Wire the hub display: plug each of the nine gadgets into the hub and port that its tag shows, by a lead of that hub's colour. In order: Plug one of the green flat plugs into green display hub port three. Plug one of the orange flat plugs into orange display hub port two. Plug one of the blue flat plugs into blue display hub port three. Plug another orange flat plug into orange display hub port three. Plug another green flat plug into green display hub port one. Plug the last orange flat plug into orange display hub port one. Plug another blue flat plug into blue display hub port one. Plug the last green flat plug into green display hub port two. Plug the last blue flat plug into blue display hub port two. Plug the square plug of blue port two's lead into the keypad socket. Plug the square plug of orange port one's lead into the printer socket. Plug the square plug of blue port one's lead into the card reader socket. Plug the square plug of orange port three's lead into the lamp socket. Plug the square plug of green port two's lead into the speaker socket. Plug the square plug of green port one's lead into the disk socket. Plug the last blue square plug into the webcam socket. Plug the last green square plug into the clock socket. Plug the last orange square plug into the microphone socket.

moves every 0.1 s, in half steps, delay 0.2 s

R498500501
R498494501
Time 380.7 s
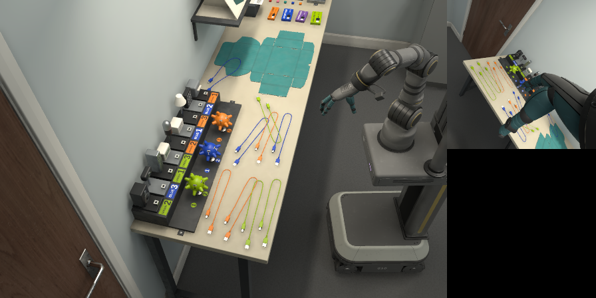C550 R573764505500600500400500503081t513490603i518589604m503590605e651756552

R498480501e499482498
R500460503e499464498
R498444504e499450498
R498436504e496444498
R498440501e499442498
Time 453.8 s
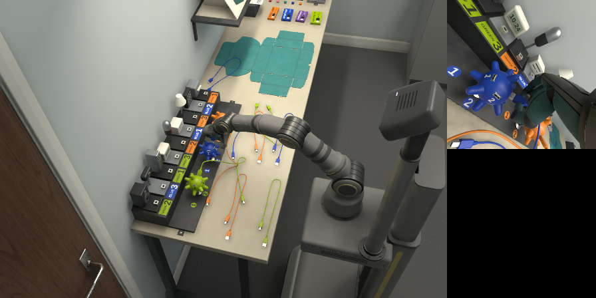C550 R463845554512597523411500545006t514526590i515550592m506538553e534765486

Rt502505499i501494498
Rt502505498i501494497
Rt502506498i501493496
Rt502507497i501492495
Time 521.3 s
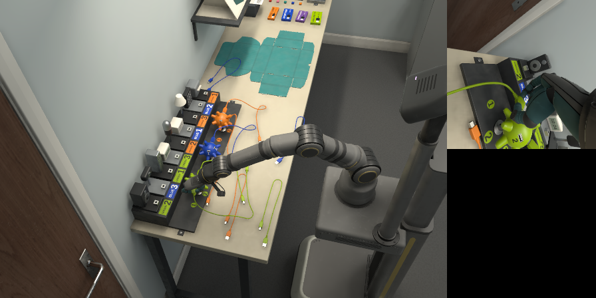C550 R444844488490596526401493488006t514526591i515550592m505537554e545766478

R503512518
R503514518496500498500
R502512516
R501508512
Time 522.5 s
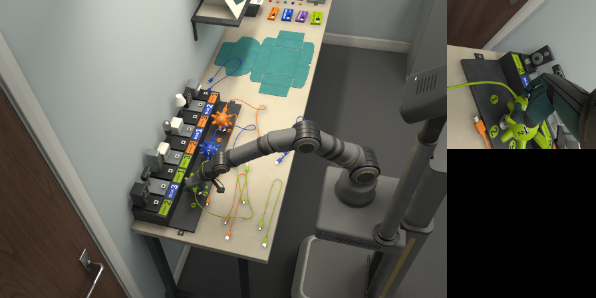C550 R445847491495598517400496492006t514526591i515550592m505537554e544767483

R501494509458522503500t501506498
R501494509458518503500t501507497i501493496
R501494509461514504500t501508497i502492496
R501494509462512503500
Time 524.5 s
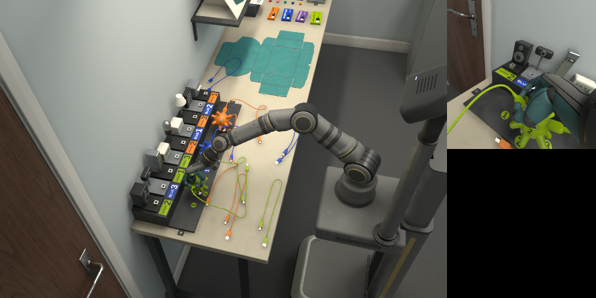C550 R444844493492588452401500517005t515526591i516550592m505537553e546773509

hold
hold
R501502502501496502500t500510495i501490494
R502504503501492504500t501518490i503483488m500500501
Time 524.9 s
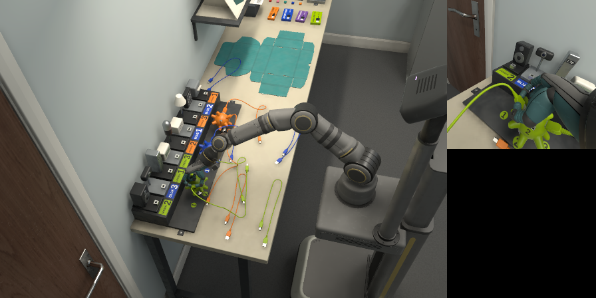C550 R444844493492588454401499515005t516526591i516550592m505537553e546773509

R504508505502488506500t503525483i505477481
R504510509501486509500m500501500
R507512512501484509500t503526482
R506514515501484509500
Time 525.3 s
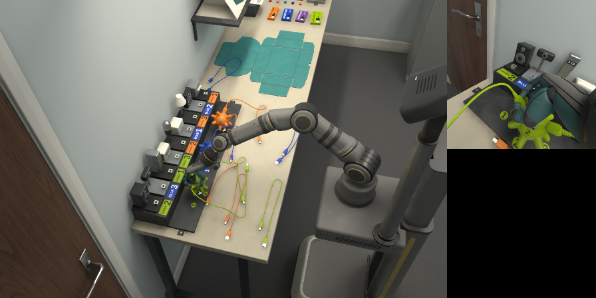C550 R444844493492588454401497512005t515526591i515550591m505537554e546774511

R506512515502486506500i506476481m500500499
R506514515501490504500
R506514515
R503514515
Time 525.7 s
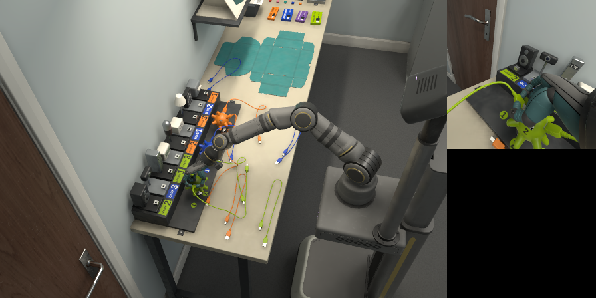C550 R445845493491588454400492504005t517527591i515551591m505538553e547777515

hold
hold
hold
hold
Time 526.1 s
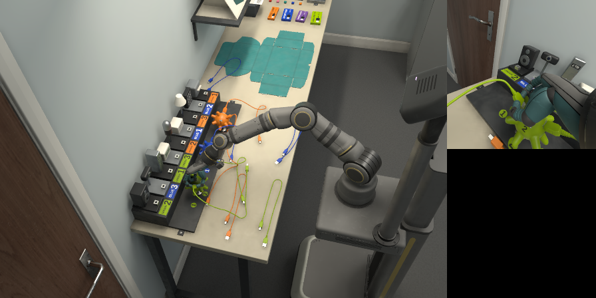C550 R445846494492588454400491501005t519527591i515551592m505538553e547778516

hold
R503506510494500499500
R502506513486500501500
R503506515478500501500
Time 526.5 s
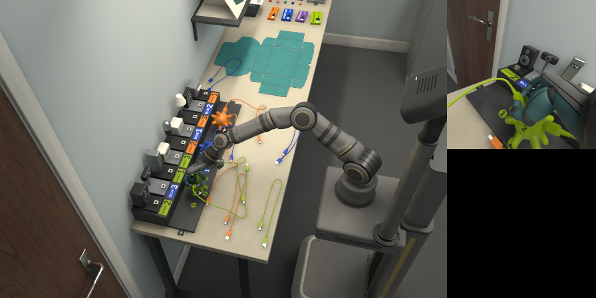C550 R445846494491588454400490501003t519529590i515551592m505538553e547778516

R504508519478502501500
R502510520483502500500
R502510520
R500510520
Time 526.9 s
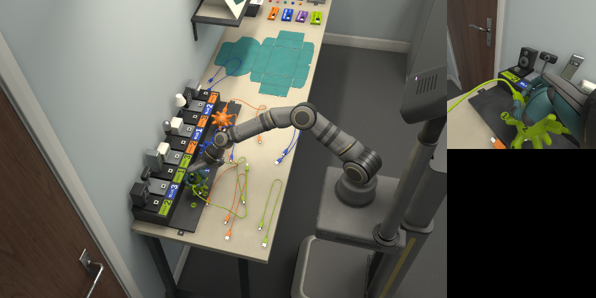C550 R445846494490583445401489502003t519529590i515551592m505538553e548781520

hold
R500510517
R502510516
R503510518
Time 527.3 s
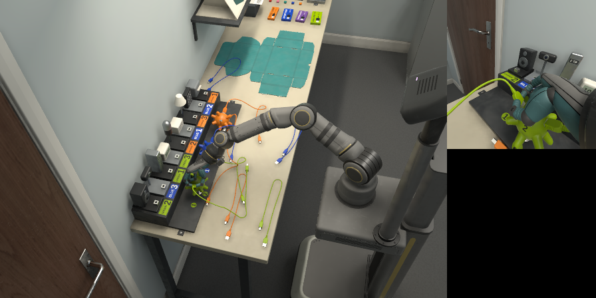C550 R445846494490581443401489502003t520529590i515551592m505538553e548783521

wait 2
R503508515502500499500
R502506513503500498500
R503506515505500496500
R505508516506502498500
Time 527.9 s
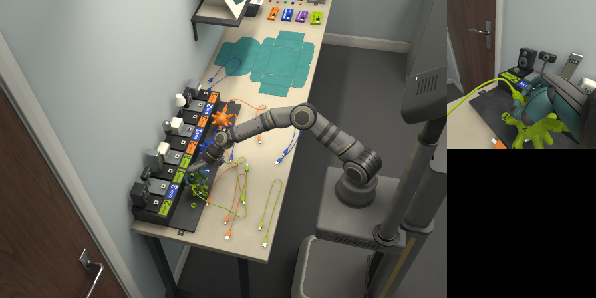C550 R445846494490581443401489502003t520529590i515551592m505538553e548783521

hold
R502510520503502498500
R501510519
R500512520
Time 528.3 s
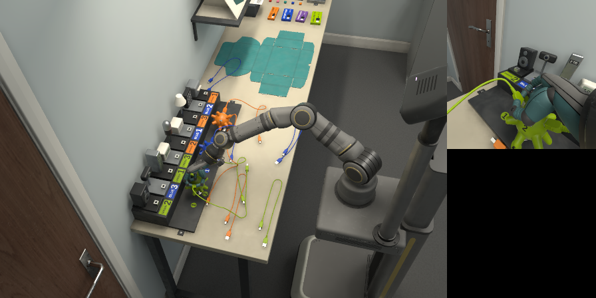C550 R445846494490583445401489502003t520529590i515551592m505538553e548782520

R501512519
R503512518
hold
R505508516
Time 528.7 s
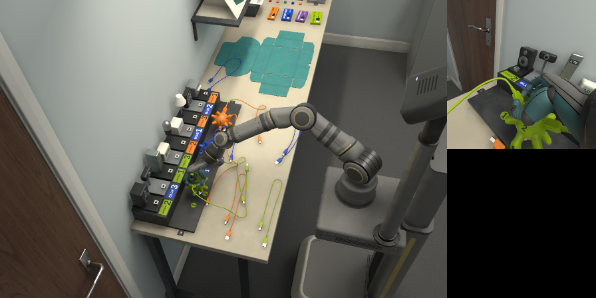C550 R445846495490583445401490502003t520529590i515551592m505538553e548782520

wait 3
R503506510499506496500t498520486i505478484
R501502504500510493500t497516490i504481488
R500498500499512491500t496512493i503485491m500500499
R500496497499512491500t496509495i502488493
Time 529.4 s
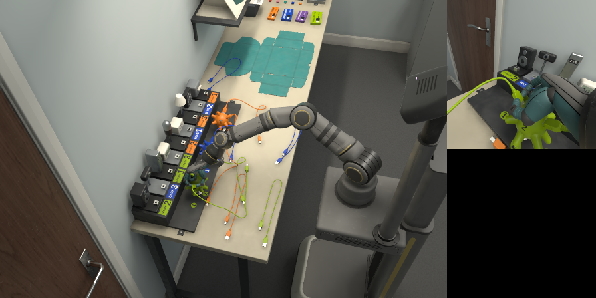C550 R445846495490583446401490503003t520529590i515551592m505538553e548782520

R500496497t496507496i502490494
Rt498506497i502493496
R500498500t500502499i500497499
Rt502500500i499500500
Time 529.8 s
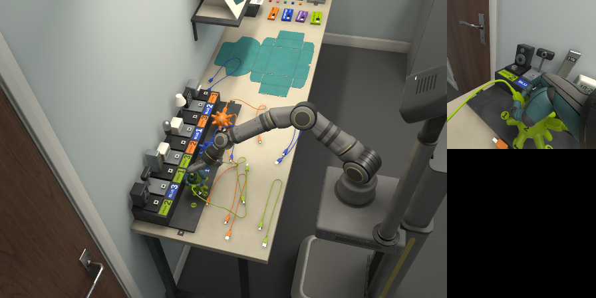C550 R445846494490583446401494509004t518528590i515551592m505538552e548779517

R500498500t501500500i499501500
Rt501499500i500502500
Rt500498500i500502500
Rt500496500i500504500m500500502
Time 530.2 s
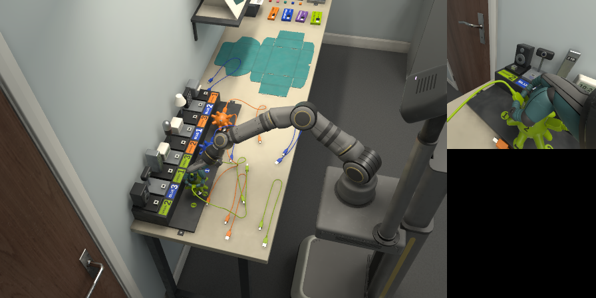C550 R445846494490583446401495510006t519526591i515552593m505538552e548779517

Rt497496499i500503499m500499505
Rt496498500m500498506
Rm500499506
R500498500t498500500m500500505
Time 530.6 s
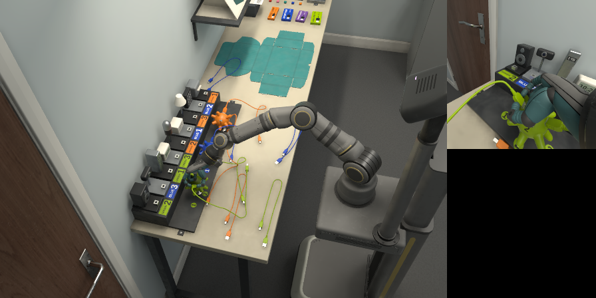C550 R445845494490583446401495509012t518523590i515556592m505537555e548779517

Rm500500504
R502498499t499500500m500500503
R502498499i500499500
hold
hold
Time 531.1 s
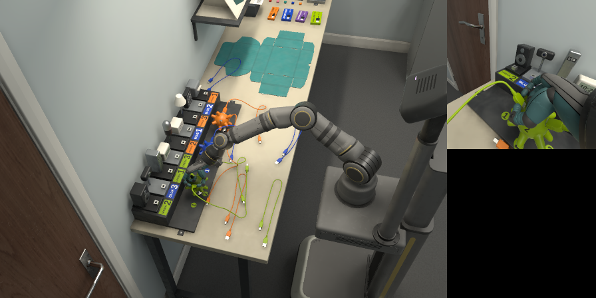C550 R445845494490583446401495509011t515523590i515556592m505536562e547778517

hold
R499496496510502497500
R497492490521504495500
R498486484530504490500
R498484484535504490500
R498482484536504491500
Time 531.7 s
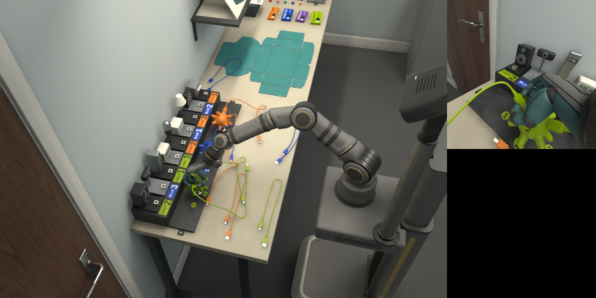C550 R445845493491586449401495510011t515523590i515555592m505536562e547777515

R498482487534506493500
R497486490525504494500
hold
hold
